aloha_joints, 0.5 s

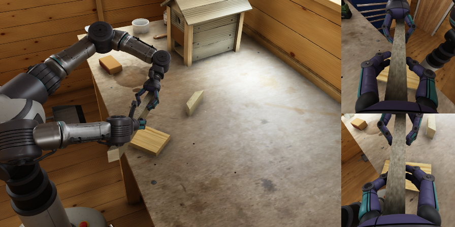R joints 116 -13 50 60 20 -45 12, 339 191 110, -19 80 -57, 98 15 -12, 16, tips 0 -13 94, 8 15 96, -8 14 96. L joints 136 65 25 81 1 -78 -14, 337 256 121, 5 -92 -39, -100 -6 2, 21, tips 0 16 95, 8 -16 96, -8 -16 96. Torso joints 202. Camera 710 -410 735, -30 70 -65, 92 38 -1
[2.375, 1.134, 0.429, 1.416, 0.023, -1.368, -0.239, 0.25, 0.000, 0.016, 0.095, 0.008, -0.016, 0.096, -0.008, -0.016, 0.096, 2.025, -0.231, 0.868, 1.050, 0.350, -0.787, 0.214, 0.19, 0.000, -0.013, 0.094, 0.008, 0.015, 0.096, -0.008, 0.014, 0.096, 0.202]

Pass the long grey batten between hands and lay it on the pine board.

[2.496, 1.124, 0.403, 1.289, 0.015, -1.435, -0.095, 0.61, 0.000, 0.032, 0.095, 0.008, -0.030, 0.097, -0.008, -0.030, 0.096, 2.035, -0.224, 0.870, 1.076, 0.355, -0.761, 0.218, 0.01, 0.000, 0.015, 0.073, 0.008, -0.012, 0.082, -0.008, -0.012, 0.082, 0.202]
